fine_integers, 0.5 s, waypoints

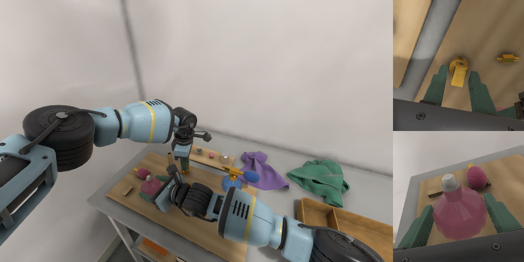R 523 231 47, 34 87 -36, 93 -36 1, 72. L 639 132 57, 0 0 -100, -100 0 0, 31. Base. Camera 202 14 528, 81 13 -57, 16 -99 0
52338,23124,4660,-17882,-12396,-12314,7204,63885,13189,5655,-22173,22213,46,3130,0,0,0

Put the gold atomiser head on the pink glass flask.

52321,23156,4682,-17888,-12385,-12311,6200,63815,13171,5382,-22170,22203,23,930,-9,-33,1
